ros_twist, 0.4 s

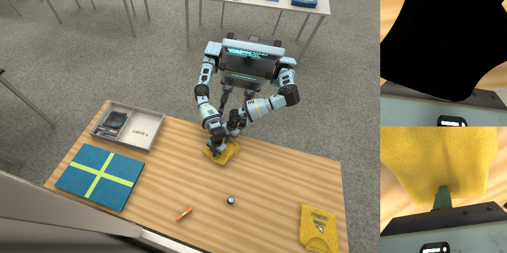R 707 -48 22, 18 5 -98, 37 92 11, 0. L 590 1 20, 36 -4 -93, -37 -92 -10, 0. Base. Camera 1222 -23 1136, -51 -18 -84, -31 95 -2

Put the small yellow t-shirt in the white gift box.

right_twist: {linear: {x: -0.041, y: 0.035, z: -0.001}, angular: {x: -0.11, y: 0.08, z: 0.41}}
right_gripper: {position: 0.000}
left_twist: {linear: {x: -0.056, y: -0.016, z: -0.001}, angular: {x: -0.10, y: 0.08, z: 0.41}}
left_gripper: {position: 0.000}
cmd_vel: {linear: {x: 0.000, y: 0.000}, angular: {z: 0.000}}
